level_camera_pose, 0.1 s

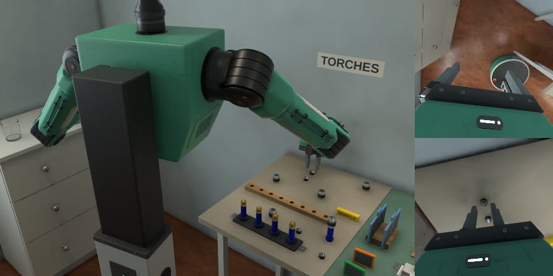R 409 843 1414, -1 100 0, 75 1 -66, 32. L -391 669 1565, 0 100 0, 89 0 -45, 110. Base. Camera 1661, -2 44 90, 100 4 0
R602711604499600500575501434032 L402667641500600500589500455110 B500500500

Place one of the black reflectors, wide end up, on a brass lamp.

R603712604500600501575501434032
